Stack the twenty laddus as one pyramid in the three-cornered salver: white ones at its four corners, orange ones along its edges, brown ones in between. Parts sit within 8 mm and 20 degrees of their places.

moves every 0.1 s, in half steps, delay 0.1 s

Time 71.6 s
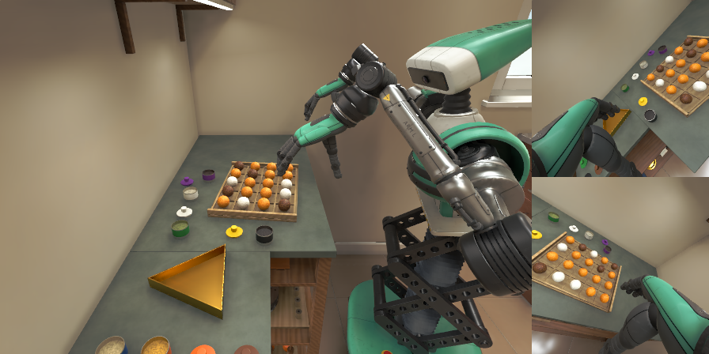C528 R547573491501600500404501528096t515488623i521606624m504606625r487607622l472604602e609548557 L522572390501600500596499472096t515512623i521394624m504394625r488393622l472396602e583572325

hold
B500500495
B500500481
B500500462
B500500445
B500500435
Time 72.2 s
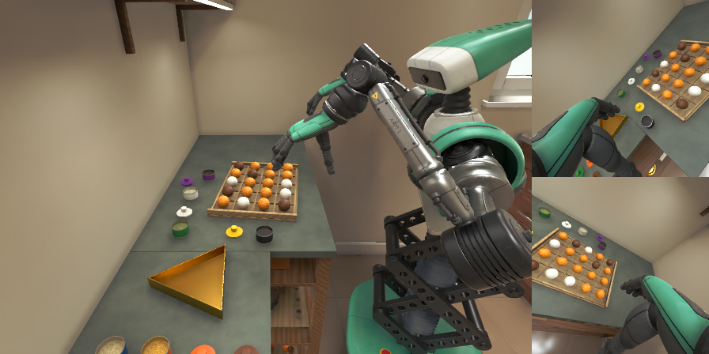C528 R551573497501600500406501534096t515488623i521606624m504606625r487607622l472604602e615548559 L518572398501600500594499466096t515512623i521394624m504394625r488393622l472396602e578572328

B500500432
B500500436
B500500446
B500500462
B500500481
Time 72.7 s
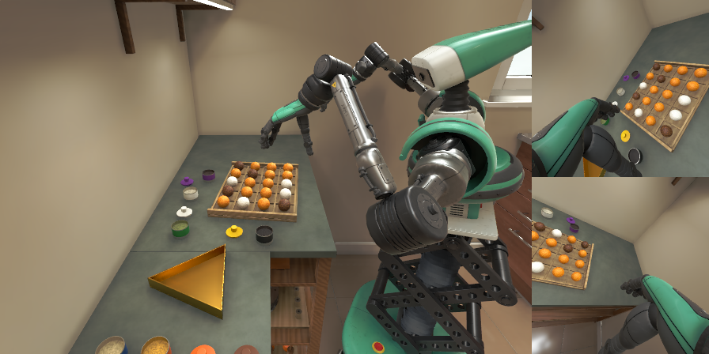C528 R565573516500600499416501554096t515488623i521606624m504606625r487607622l472604602e641548562 L512572425501600499585499447096t515512623i521394624m504394625r488393622l472396602e555572345

hold
hold
B500500500
Li499500500m500505500r500501500
Li497500500m500529496r500518501l500505503
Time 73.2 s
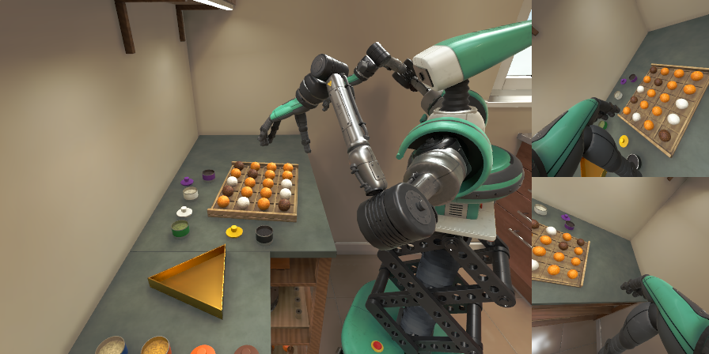C528 R567573517500600499417501555096t515488623i521606624m504606625r487607622l472604602e645548562 L512572428501600500584499445096t515512623i521394624m504394625r488393622l472396602e552572348

Li496500500m501553477r500547490l503533506
Li496500500m502552460r502562461l507560489
Li497500500m502530456r503543450l507556460
Lm501510472r502517459l502528455
Lm500501489l501504471
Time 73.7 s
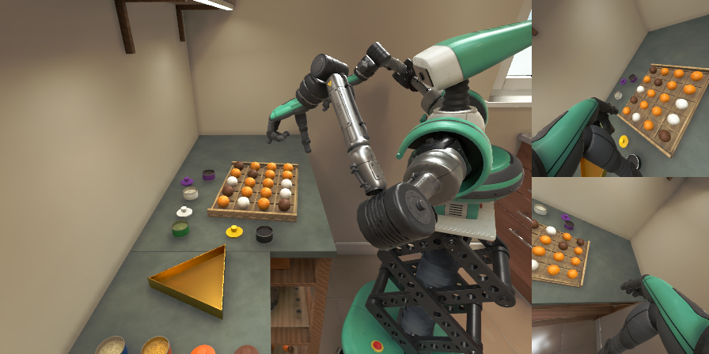C528 R567573517500600499417501555096t515488623i521606624m504606625r487607622l472604602e645548562 L512572428501600500584499445072t515512623i516395624m506456581r490459578l478462579e552572348

Lm500500497r500500494l501499492
Lt500498501i500502501r500500497l501500496
R504500503 L493506503500492502500t500493501i500507501
R505500507 L484512507501484504500t500488501i500512501
R509500516 L469526517501478504500t500486501i500513500
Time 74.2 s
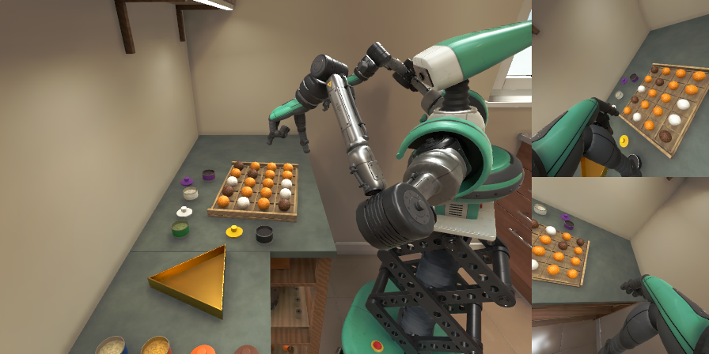C528 R567573517500600499417501555096t515488623i521606624m504606625r487607622l472604602e646548562 L511572428500600500585500448065t515509624i515402625m506456575r490460566l479461560e551572348

R514498523 L455538523501476504500i500511500
R521500530 L442548530501472506500i500511500
R526500537 L435554533501470506500t500497498i500505500
R531500544 L435558535503468509500t500492499i500505500
R532498548 L435560533503468509500t500497500i500504500
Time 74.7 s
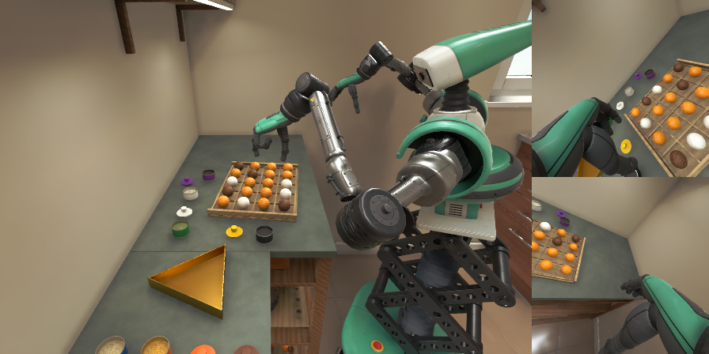C528 R572573524500600499417501555096t515488623i521606624m504606625r487607622l472604602e652550565 L498583435496600500595504468042t515494624i516418625m506456574r490460566l479461560e544580356

R534498551 L438564530503468509500t500488500i500515499m500500498r500499498l500500498
R534498551 L442570528501470506500t500497500i499500500m500501500r500499500l500500499
R532500546 L449578526501470508500t500498500r500500501
R529500542 L457582523501472508500i500493500m500500501l500500501
R524500535 L469582517503474507500
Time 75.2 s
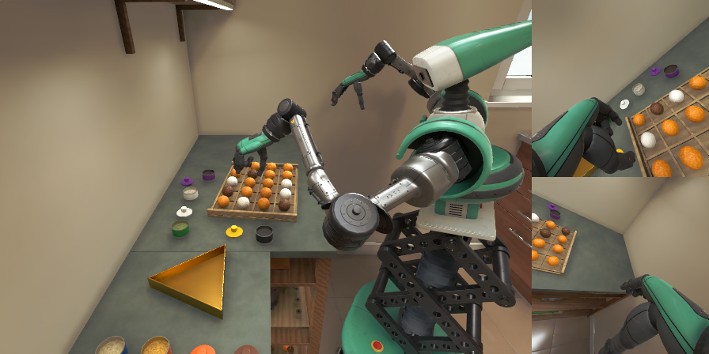C528 R580573537500600499417501555096t515488623i521606624m504606625r487607622l472604602e666556566 L484600442489599500599511494033t515487624i515421626m506457574r490460566l479461559e539589366

R519498528 L480576511503478507500
R515498519 L489558504501486504500
R510498514 L496540501500494502500
L500518500
hold
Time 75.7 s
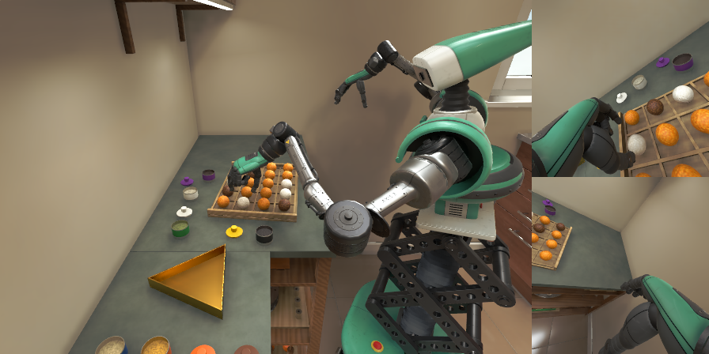C528 R584573542500600499417501555096t515488623i521606624m504606625r487607622l472604602e673559566 L480615444486599499599514507034t515487625i515420625m506456574r490460566l478461560e539595369

L500500500
hold
hold
L502530500t500494500i500505500
L504558501e510510490
L502558500t500494500i500505500e508508489
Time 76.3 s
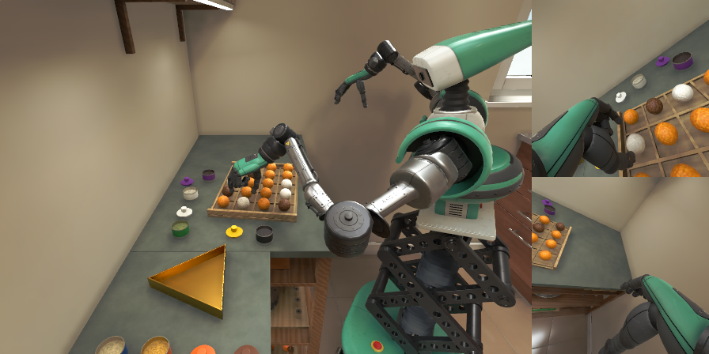C528 R584573542500600499417501555096t515488623i521606624m504606625r487607622l472604602e673559566 L480617445486599499599514507032t515486625i515421625m506456574r490460566l478461560e540596369

L500530500t500496500i500505500e503502494
L500512500t500496500
Lt500496500i500505500
Lt500499500i499500500
Lt500497499i500504499m500500499r500500499l500500499
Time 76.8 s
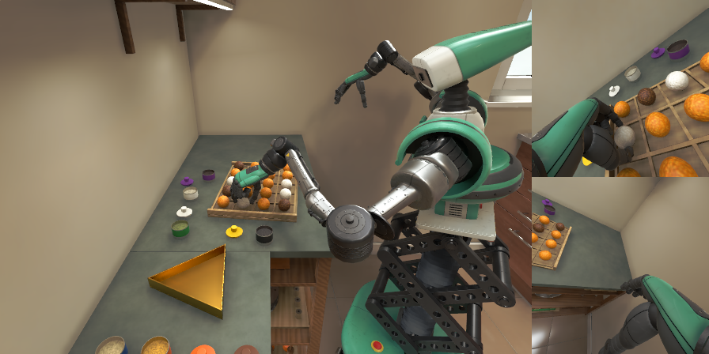C528 R584573542500600499417501555096t515488623i521606624m504606625r487607622l472604602e673559566 L480626445486599499599514507022t516479625i515427625m506456574r490460566l478461560e541597367

Lt500496499m500500497r500500497l501499498
L500496500t500495499i501505499l501500497
L500486500m500500497r500500497l501500497
L498470498m500500497l500500498
L494450487500500502500r500499498
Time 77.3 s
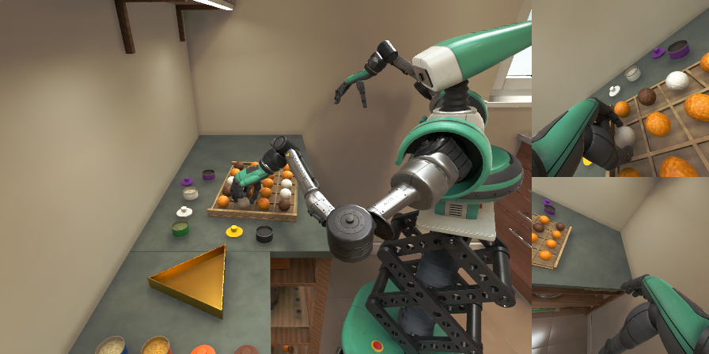C528 R584573542500600499417501555096t515488623i521606624m504606625r487607622l472604602e673559566 L480625445486599499599514507021t515478624i515428625m506456571r490460563l479461557e541597367

L487436469m500500498l500499499
L474440441499500504500
L462456418499500506500
L455476401499500508500
L453486398501500508500
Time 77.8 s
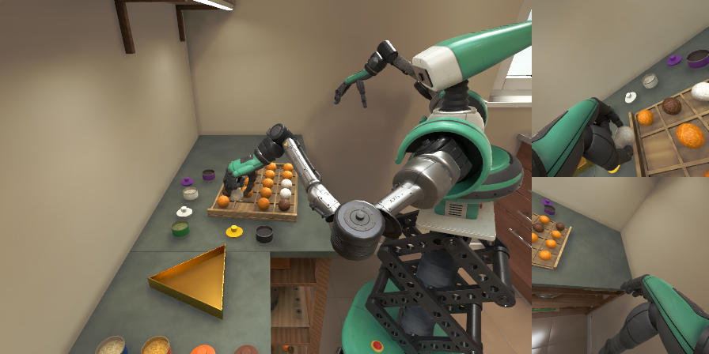C528 R584573543500600499417501555096t515488623i521606624m504606625r487607622l472604602e673559566 L475613434484599499598516507020t515478624i515429625m506456568r490459561l479460555e543590361

L453494396501500508500
L453496398501500508500
L453498398498500510500
L453498398498500510500
L453498398498500510500
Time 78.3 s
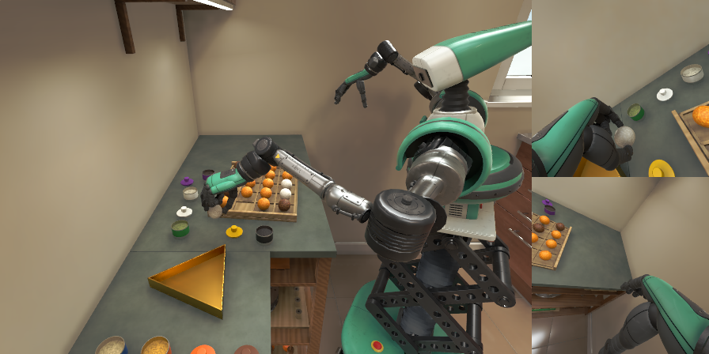C528 R584573542500600499417501555096t515488623i521606624m504606625r487607622l472604602e673559566 L463611408477597499597523507020t515477624i516429625m506456568r490459561l479460555e554573346

L451498398500500510500
L451500398501500508500
L453502398499500508500
L455508401499500508500
L459516412499500508500
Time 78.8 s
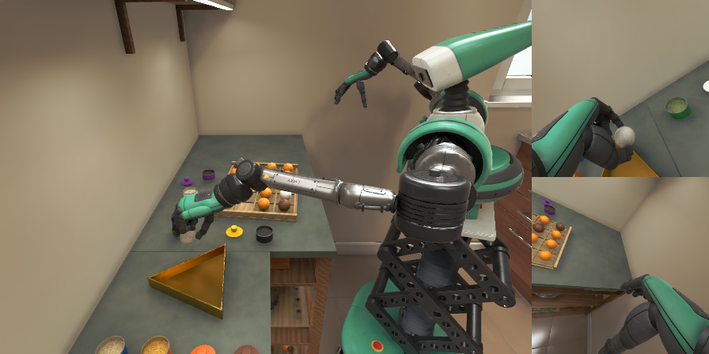C528 R584573542500600499417501555096t515488623i521606624m504606625r487607622l472604602e673559566 L450612383470595498595530507019t515477624i516429625m506456568r490459561l479460555e561561342

L471522436499500506500
L484526465499500504500
L494518487
hold
hold
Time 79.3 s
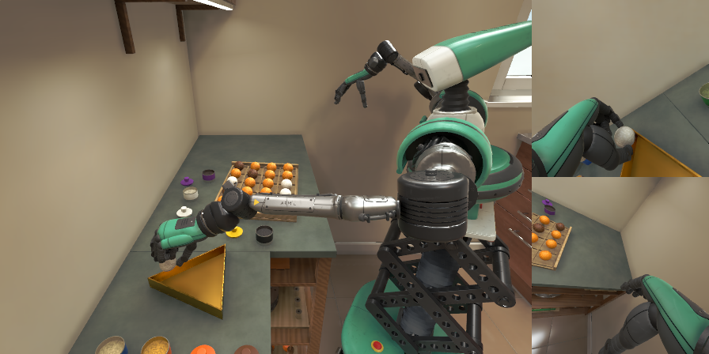C528 R584573542500600499417501555096t515488623i521606624m504606625r487607622l472604602e673559566 L444617369466594498594534507019t515477624i516429625m506456568r490459561l479460555e561562342

hold
hold
L500498502
L500496502
hold
hold
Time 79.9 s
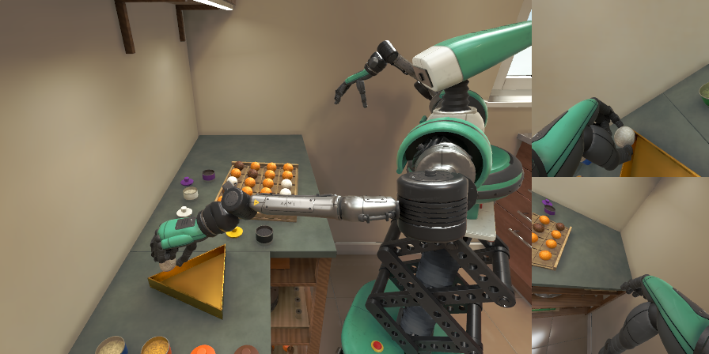C528 R584573542500600499417501555096t515488623i521606624m504606625r487607622l472604602e673559566 L443617369466594498594534507019t515477624i516429625m506456568r490459561l479460555e561562342

hold
L502518500
L500536498
L498550500
R500500500 L496548497
L496538499
